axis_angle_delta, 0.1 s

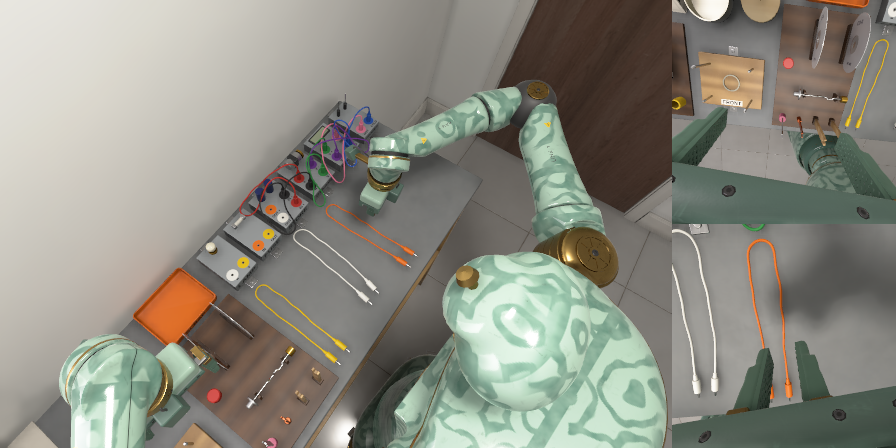R 471 -204 110, 6 1 -100, 23 -97 1, 24. L 416 328 314, 0 0 -100, 0 -100 0, 110. Base. Camera 215 219 974, 30 -34 -89, -74 -67 0

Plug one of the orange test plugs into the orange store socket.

right position: -5.0 1.5 -1.7; rotation: -0.22 0.95 -0.20 12.5
left position: 0.0 0.0 0.0; rotation: -0.36 -0.87 0.34 0.1
base: 0.0 0.0 0.0
